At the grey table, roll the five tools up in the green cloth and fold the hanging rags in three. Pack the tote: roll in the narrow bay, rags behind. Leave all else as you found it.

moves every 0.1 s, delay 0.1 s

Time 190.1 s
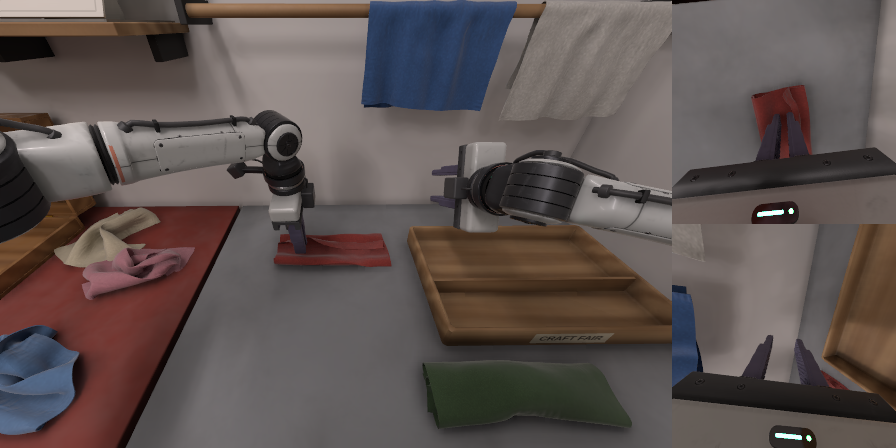C537 R551564376496544590500590456041e616535277 L478597365505598517500483599005e421524301

R510489503511500500500 L500500509
R510489503511500500500 L501499509500500499500
R508490503510500500500 L501499508
R507492503508500500500 L501499507501500499500
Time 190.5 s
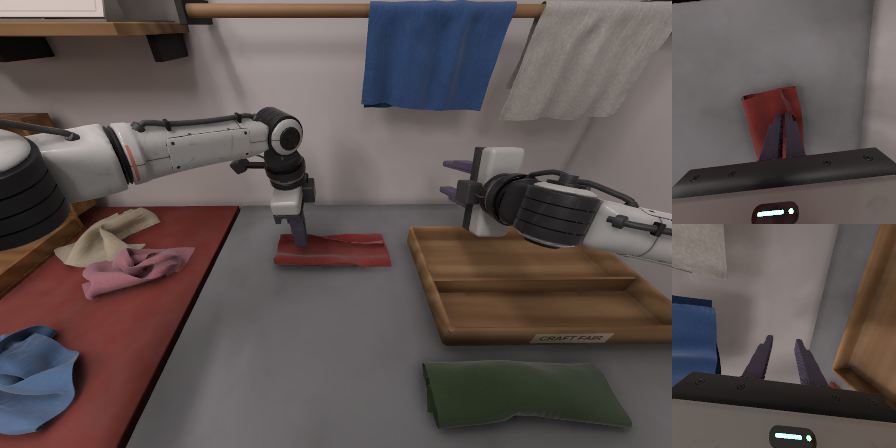C537 R555560377496529595500596471041e620538272 L478597369506598517500483599006e424525302

R505494502506500500500 L501499506
R504495501505500500500 L501499504
L500500502500500500503
L500500501500500500503
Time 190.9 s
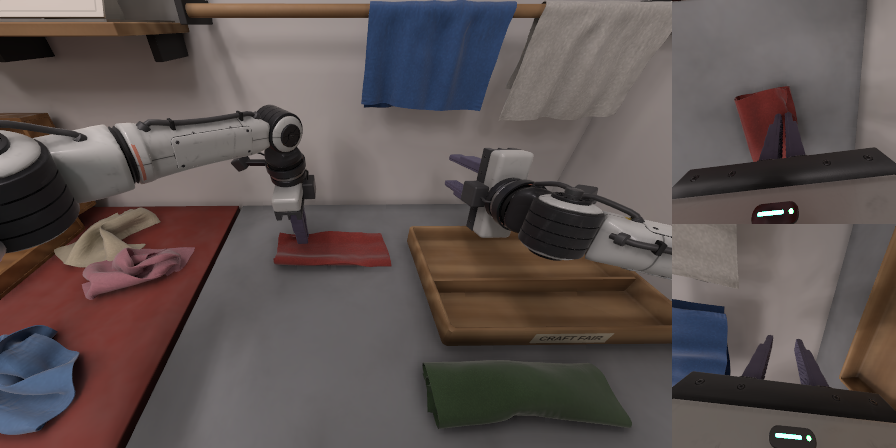C537 R557557378496521598500598479041e622540270 L478597371506598517500483598006e425526302

L500500500500500500503
R500500500 L500500500500500500503
L500500500500500500503
hold
hold
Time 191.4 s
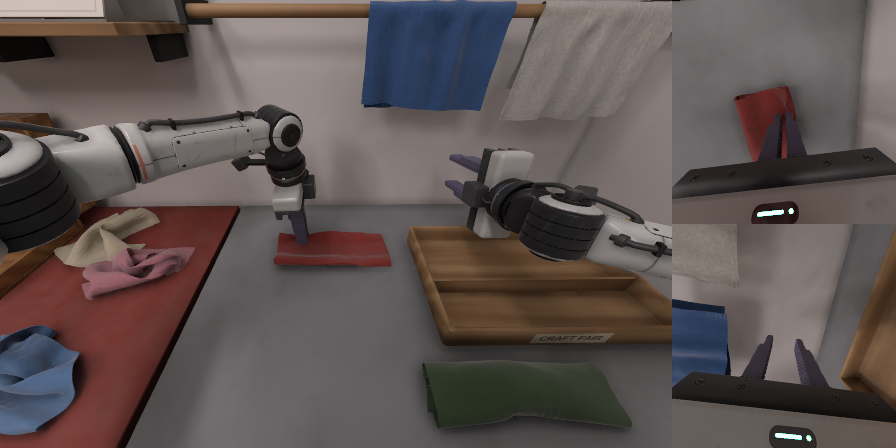C537 R557557378496521598500598479041e622540270 L478597371506598517500483598008e426526302

hold
hold
L500500500500500500497
hold
hold
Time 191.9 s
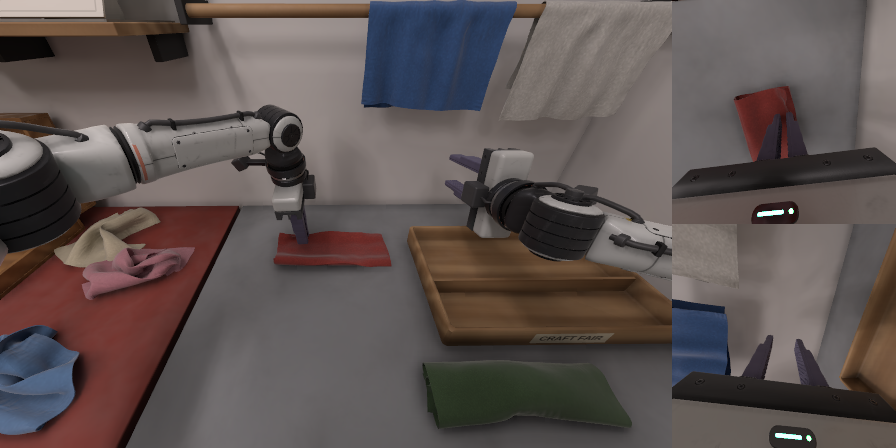C537 R557557378496521598500598479041e622540270 L479597371506598517500483598010e426526302

hold
hold
L500493499504500500505e492490497
L501485499509500500513
